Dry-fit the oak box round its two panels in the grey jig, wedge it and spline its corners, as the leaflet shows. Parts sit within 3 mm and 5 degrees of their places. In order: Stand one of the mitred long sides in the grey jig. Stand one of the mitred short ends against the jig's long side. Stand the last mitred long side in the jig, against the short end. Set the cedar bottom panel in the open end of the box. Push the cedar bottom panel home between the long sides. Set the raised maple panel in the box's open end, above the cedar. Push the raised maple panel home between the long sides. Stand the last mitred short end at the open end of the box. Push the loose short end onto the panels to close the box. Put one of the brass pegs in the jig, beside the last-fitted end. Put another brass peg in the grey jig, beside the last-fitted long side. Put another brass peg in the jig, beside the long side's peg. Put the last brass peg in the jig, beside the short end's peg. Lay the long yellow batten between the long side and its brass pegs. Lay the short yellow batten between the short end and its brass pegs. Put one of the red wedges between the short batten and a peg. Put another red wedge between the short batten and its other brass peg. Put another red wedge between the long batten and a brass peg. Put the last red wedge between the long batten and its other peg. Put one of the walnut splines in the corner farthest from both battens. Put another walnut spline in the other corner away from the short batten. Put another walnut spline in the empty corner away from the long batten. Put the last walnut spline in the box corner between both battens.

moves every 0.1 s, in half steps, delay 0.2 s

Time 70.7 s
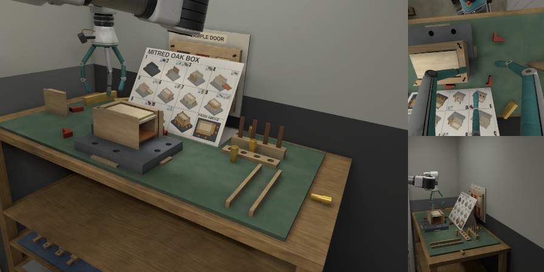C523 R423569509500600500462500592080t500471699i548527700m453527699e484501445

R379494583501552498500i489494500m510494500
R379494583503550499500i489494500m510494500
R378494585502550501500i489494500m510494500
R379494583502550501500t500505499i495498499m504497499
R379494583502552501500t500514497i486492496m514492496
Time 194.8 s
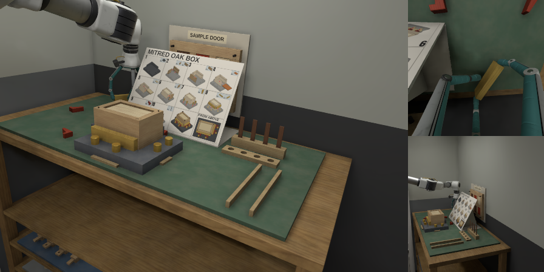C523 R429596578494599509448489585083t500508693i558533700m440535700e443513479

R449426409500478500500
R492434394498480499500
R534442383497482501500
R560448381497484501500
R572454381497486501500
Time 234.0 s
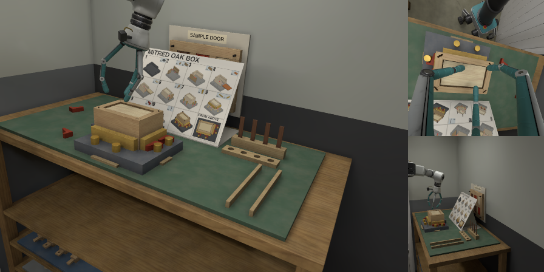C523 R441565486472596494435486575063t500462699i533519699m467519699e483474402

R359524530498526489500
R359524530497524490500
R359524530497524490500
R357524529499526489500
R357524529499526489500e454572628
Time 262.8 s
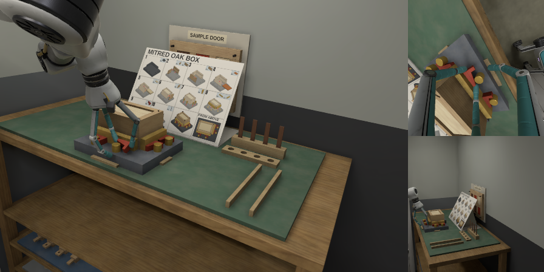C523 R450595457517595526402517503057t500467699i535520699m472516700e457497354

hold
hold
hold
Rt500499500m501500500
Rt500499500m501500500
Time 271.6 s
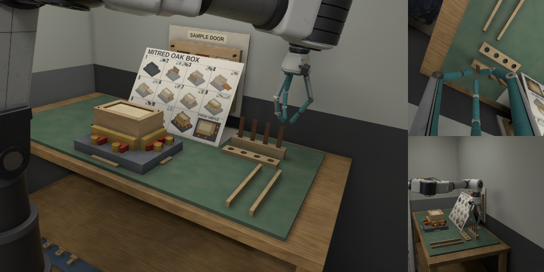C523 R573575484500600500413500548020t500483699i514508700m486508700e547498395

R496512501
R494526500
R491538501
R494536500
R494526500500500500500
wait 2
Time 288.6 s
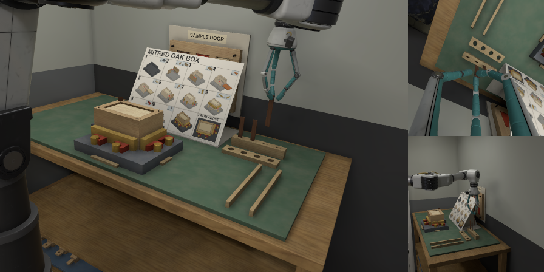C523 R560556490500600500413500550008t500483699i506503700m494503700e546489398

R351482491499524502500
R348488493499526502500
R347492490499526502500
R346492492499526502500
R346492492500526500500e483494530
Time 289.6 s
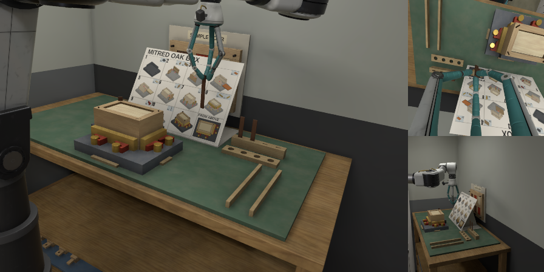C523 R501547488501600500435500576008t500483699i506503700m494503700e540486408

R346492492499526502500
R346492492500526500500e446490564
R346492492500526500500
R346492492500524500500
R346492492499524502500
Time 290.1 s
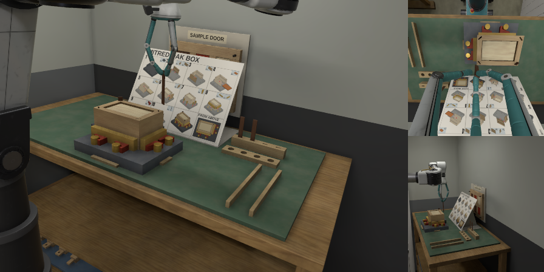C523 R473546487500600500448500586008t500483699i506503700m494503700e532485418

R348492493499526502500
R350494493500526500500
R357498491500524500500
R386514493500518500500
R422530494502512501500
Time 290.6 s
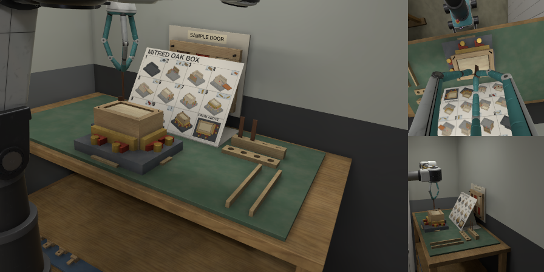C523 R443544485500600500464501593008t500483699i506503700m494503700e516483433

R459530497
hold
hold
R496500499499500502500
hold
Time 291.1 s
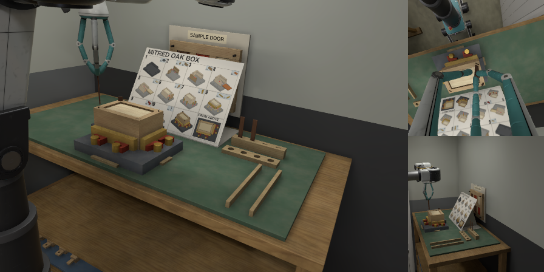C523 R428549485501600500473500596008t500483699i506503700m494503700e506485439

hold
hold
hold
hold
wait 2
R496500499
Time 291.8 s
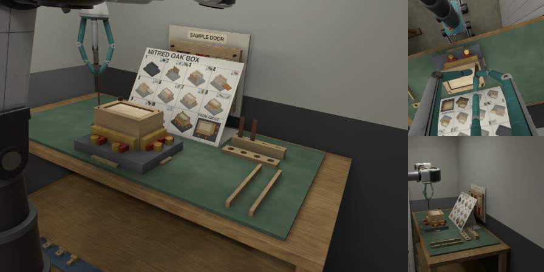C523 R428549485500600500473500596008t500483699i506503700m494503700e507485439

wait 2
R496506499500504500500
R496512501498504499500
R496514501497504501500
R496510501
R496508499
R496506499500502500500
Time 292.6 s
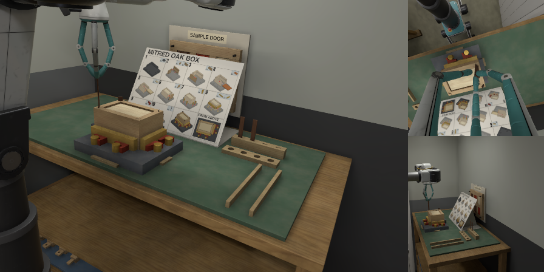C523 R427551485499600499474501597008t500483699i506503700m494503700e506487439

R496508499
R496508499
hold
hold
hold
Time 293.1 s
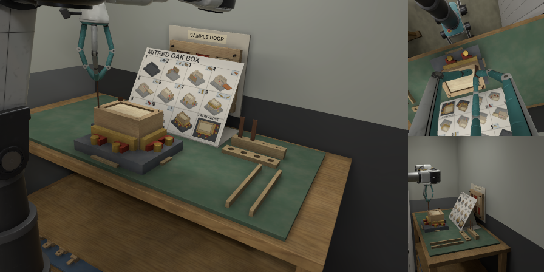C523 R427553485499600499475501597008t500483699i506503700m494503700e506488439

hold
R498518499e500504500
R498536499
R498552499
R496556499
R496560499
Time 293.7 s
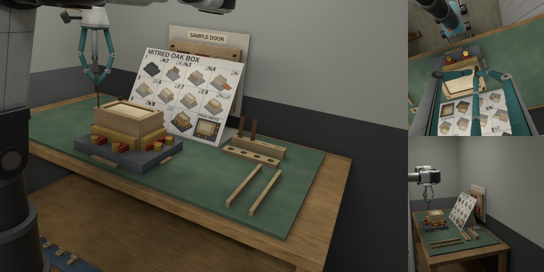C523 R427556485499600498475501597008t500483699i506503700m494503700e506489439

R496560499
R496560499
R496556499
R496544499
R496532499
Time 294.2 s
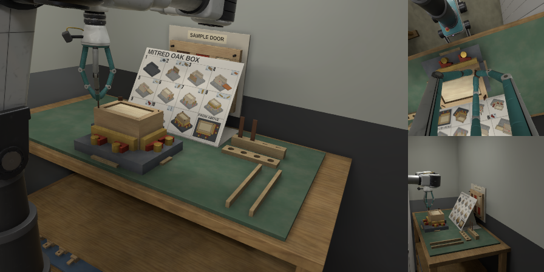C523 R427568485499600498475501597008t500483699i506503700m494503700e506495439

R496518499
hold
hold
hold
hold
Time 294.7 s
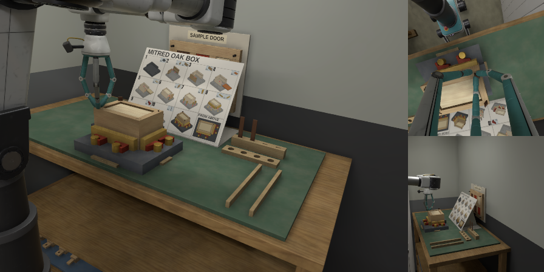C523 R427574485499600499475501597008t500483699i506503700m494503700e506499438

Ri499500500m501500500
Ri499500500m501500500
Rt500499500i501500500m500501500
R498494499t500498500i501501500m500501500
R498474499t500497500i502501500m499501500
R502452501t500497500i502501500m498501500
R527440503500494500500i502501500m498501500
R556442504500488500500t500501500i505504499m494504499
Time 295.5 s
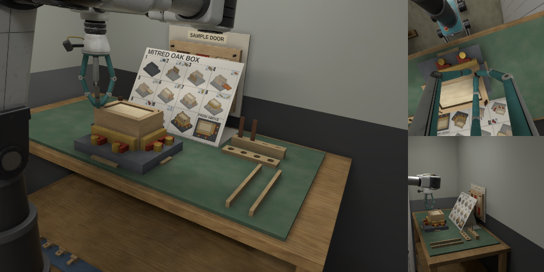C523 R427572485499600498475501597013t500481699i509504700m492504700e506499438

R593462506501482498500t500502500i505504499e564472462
R619482509501478498500t500503501e576480450
R634496510501474498500t500503500
R638504511500474500500t500502500
R640506512500474500500
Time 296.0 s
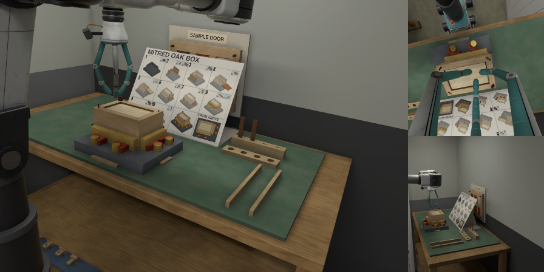C523 R443564486500600499466501594021t500482700i514508699m486508699e515493433

R640506512500474500500
R640506510501472498500
R638506509501472498500
R640506510501472498500e552492440
R640506512501474498500
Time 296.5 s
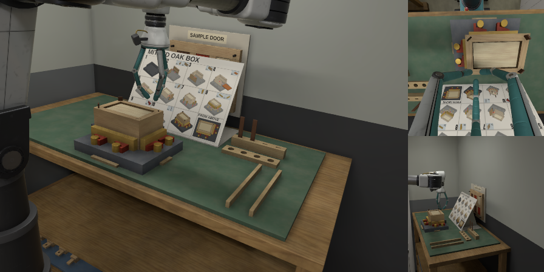C523 R471566488499600499449500586020t500484700i515508699m486508699e530493420

R640504512501474498500
R640504512501474498500
R640506510501474498500
R640506510501472498500
R640506510501472498500
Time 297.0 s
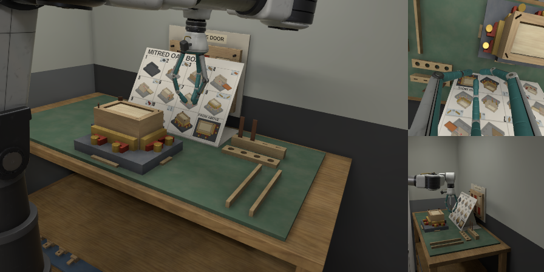C523 R500567491500600499434500575020t500484700i515508699m486508699e539492409

R640506510503472499500e517494474
R638506509503474499500
R640504510503474499500
R636506510501474496500
R630510510501474496500
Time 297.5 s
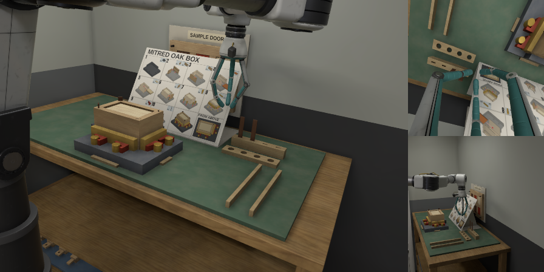C523 R529569493500600500421500561020t500484700i515508699m486508699e543492403

R599524506501480498500
R564534503501486498500
R532530500
hold
hold
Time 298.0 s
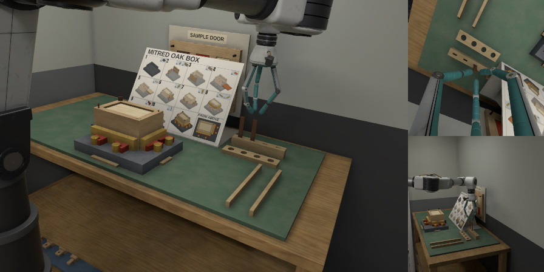C523 R551574495500600500413500549020t500484700i515508699m486508699e543494403

R496500499
hold
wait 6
R496496499
hold
hold
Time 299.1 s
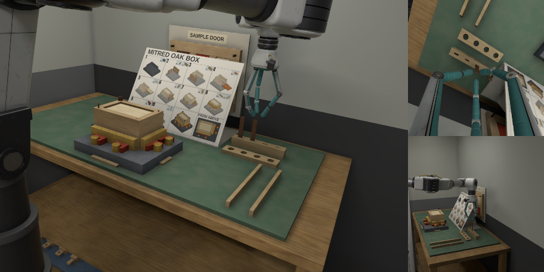C523 R552575495501600501412500548020t500484700i515508699m486508699e543495403

R498510499
R498524499
R498534499499500502500
R497534501
R498524499
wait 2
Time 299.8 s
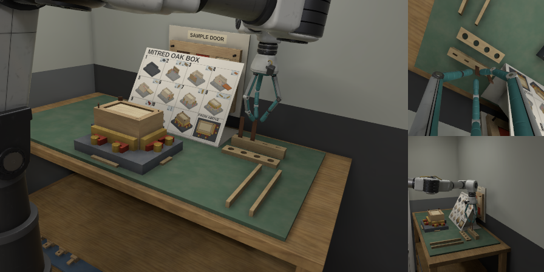C523 R552580496500600500412500548020t500484700i515508699m486508699e542497404

hold
hold
Ri491495500m509495500
hold
hold
hold
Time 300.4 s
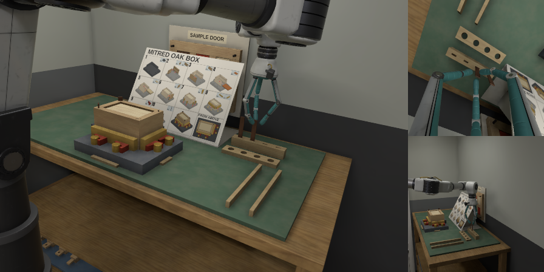C523 R552582495500600500412500548017t500484700i513507699m488507699e542498404

Ri496498500m504498500
Ri494498499m505498500
Ri493497499m507498499
Ri492498498m508499498
Ri492499497m508499497
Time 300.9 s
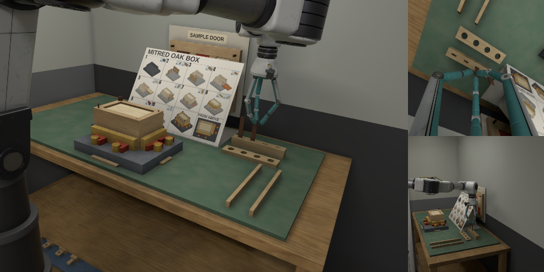C523 R552582495500600500412500548008t500484700i507503700m493503700e542498404

Ri491500496m509500496
hold
hold
hold
R496476499e500484506
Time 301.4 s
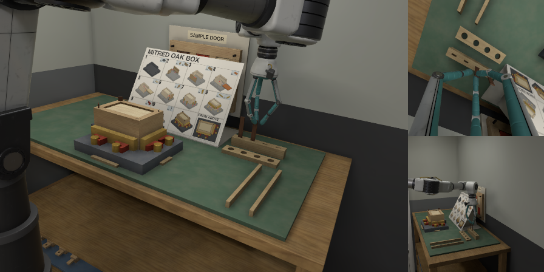C523 R552582495500600500412500548007t500484700i506503700m494503700e542498404

R494454500
R482432498500504500500
R462426493500510500500
R429430491500520500500
R399440487498528499500
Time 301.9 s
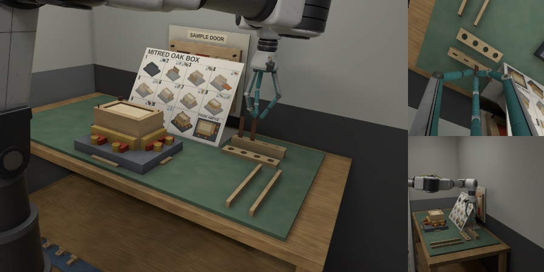C523 R551575495500600500413500549007t500484700i506503700m494503700e543495403

R378446486500534500500
R370450483500536500500e501480503
R369452483500536500500
R369452483499538502500
R369452483499538502500
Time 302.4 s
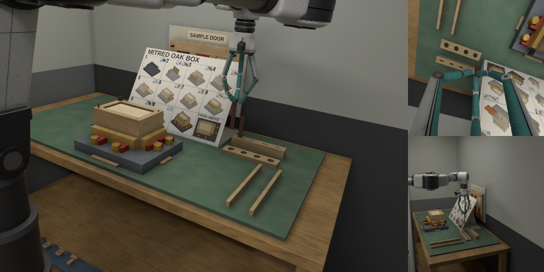C523 R530564493500600501425500566007t500484700i506503700m494503700e544490401

R368452485499538502500
R369452483498536499500
R369452483500536500500e480476533
R369452483499538502500e474474538
R369452483499538502500e472472539
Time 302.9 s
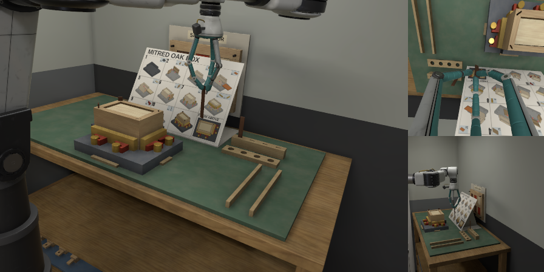C523 R505555490501600500444500583007t500484700i506503700m494503700e542487405

R370456483499538502500
R378464486500534500500
R403486488500528500500
R433510492500518500500
R464518494499510502500
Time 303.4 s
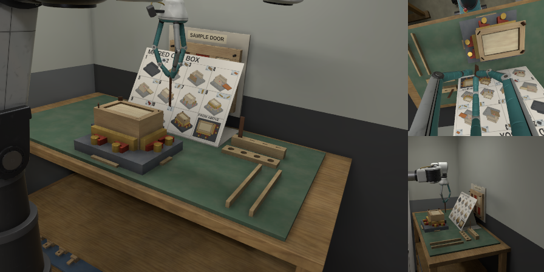C523 R479546487501600500467500594007t500484700i506503700m494503700e536481414

hold
hold
hold
hold
R496498499
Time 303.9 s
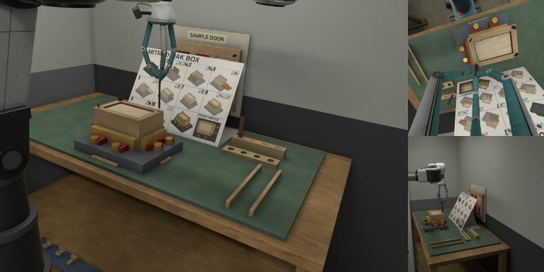C523 R473549486500600500473500596007t500484700i506503700m494503700e533482417

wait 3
R496504501
R495510502498502499500
R495512502
R495510502
R496508501
R496506499
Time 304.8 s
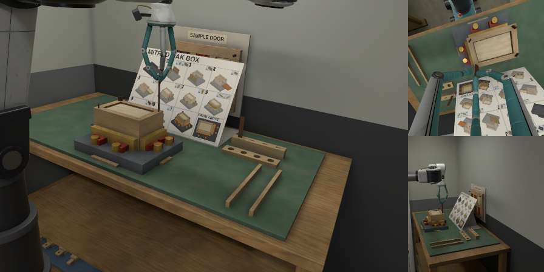C523 R473550487500600499473501596007t500484700i506503700m494503700e533483418

R496508499
R498508499
R498506499
hold
hold
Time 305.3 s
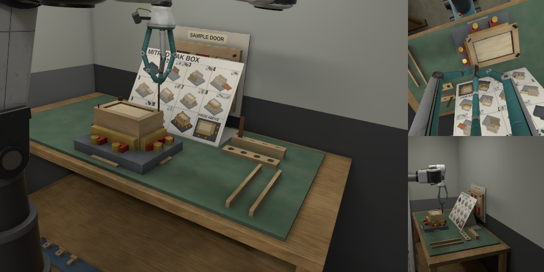C523 R473552487500600499473501596007t500484700i506503700m494503700e533484418

hold
R496516499
R496534499
R496552499
R496558499
R496560499e501530498
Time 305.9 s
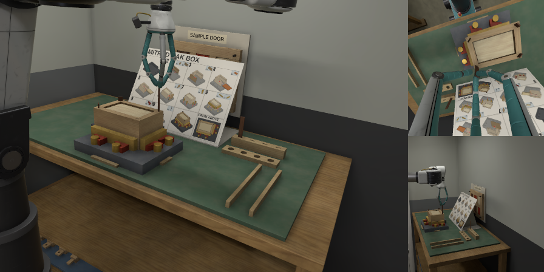C523 R473556487500600499473501596007t500484700i506503700m494503700e533485418

R496560499e501526498
R496558499
R496556499
R496544499
R496532499
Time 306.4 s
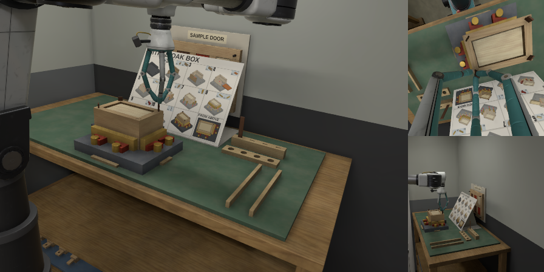C523 R473568487500600499473501596007t500484700i506503700m494503700e533491418

R496518499
hold
hold
hold
hold
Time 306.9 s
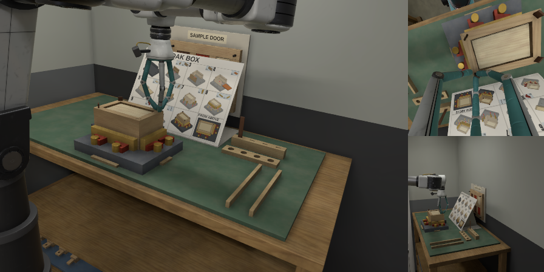C523 R473573487500600499473501596007t500484700i506503699m493503700e532495418

Ri499500500m501500500
Ri500500501m501500500
Rt500499500i501501500m499500500
R498494499t500498500i501501499m499501499
R498476499t500497500i502501499m499501499
R502454501500498500500t500497500i502502500m498502500
R521440505500492500500i503502500m497502500
R547438510500484500500t500501500i506503500m495504500
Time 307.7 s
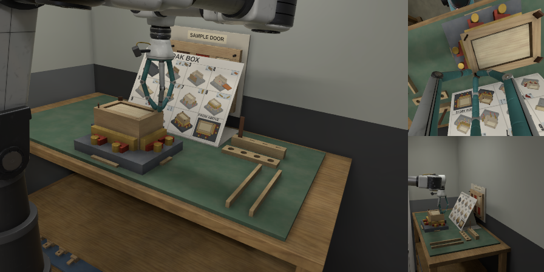C523 R473573487500600499473501596012t500481700i508504699m491504699e533495418

R581456515500472500500t500503500i505503500
R607476520501464498500t500503500
R623492523501458498500t500502500
R629500525501456498500e527492463
R631502526500456500500
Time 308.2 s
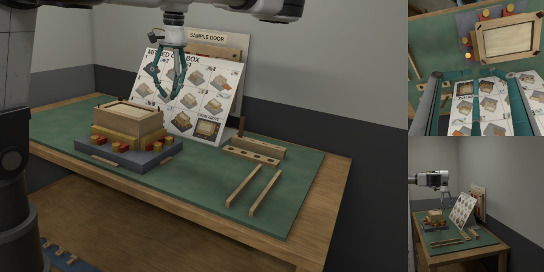C523 R484563489500600499461500592021t500482700i514508700m486508699e536490414

R633502526501456498500
R633502526501456498500
R633500526501456498500
R631502526501456498500
R629504525501456498500
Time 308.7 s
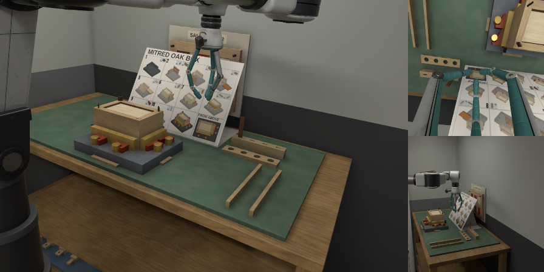C523 R511564494500600500435500576020t500483700i514508700m486508699e541489408

R619522522503458499500e497510501
R604540518503464499500e494514511
R572552512501474498500
R540554507
R515536505
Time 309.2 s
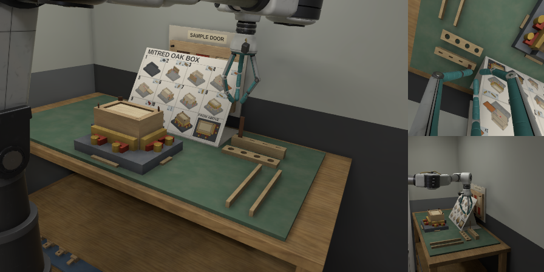C523 R537567500500600500416500554020t500483700i514508700m486508699e541490407

R502520501
hold
hold
hold
hold
